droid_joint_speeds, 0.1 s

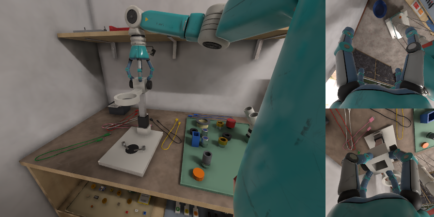R joints 62 62 -43 70 -100 101 62, 535 -440 309, -1 3 -100, -71 70 3, 45, tips 0 -29 122, 33 0 122, 0 30 122, -32 0 122. L joints 99 76 -57 102 -60 115 -16, 374 302 546, -5 1 -100, 28 -96 -2, 126, tips 0 73 123, 73 0 123, 0 -73 123, -73 0 123. Torso joints 594. Base. Head -53 24. Camera 133 -74 402, 55 -73 -41, -80 -61 0

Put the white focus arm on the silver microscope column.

[-0.02, -0.01, -0.01, -0.02, 0.00, -0.02, 0.02, 0.76, 0.000, 0.000, 0.000, 0.000, 0.000, 0.000, 0.000, 0.000, 0.000, 0.000, 0.000, 0.000, 0.00, 0.00, 0.00, 0.00, 0.00, 0.00, 0.00, 0.00, 0.000, 0.000, 0.000, 0.000, 0.000, 0.000, 0.000, 0.000, 0.000, 0.000, 0.000, 0.000, 0.000, 0.000, 0.000, 0.00, 0.00, 0.00]
